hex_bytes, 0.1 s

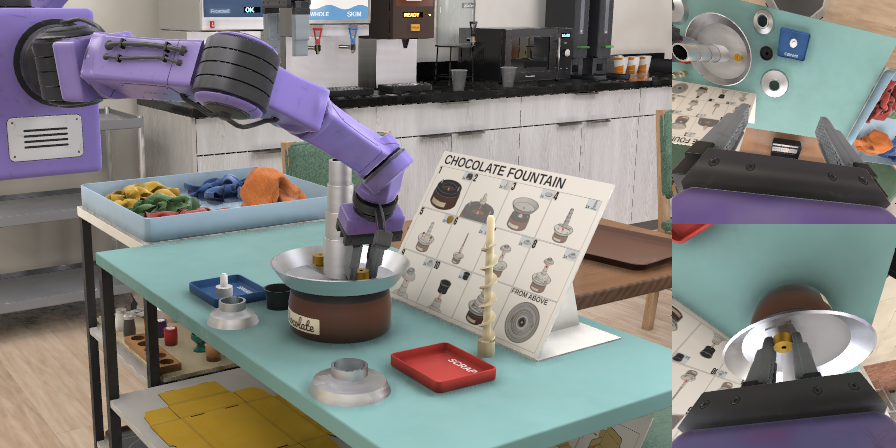R 41 417 1457, -13 91 40, -95 0 -32, 25. L -92 75 1747, 0 100 0, -53 0 85, 94. Base. Camera 537, 0 23 97, 100 0 0

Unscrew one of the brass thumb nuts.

8067FC8046E18035A7D19800800800800800800000800800800
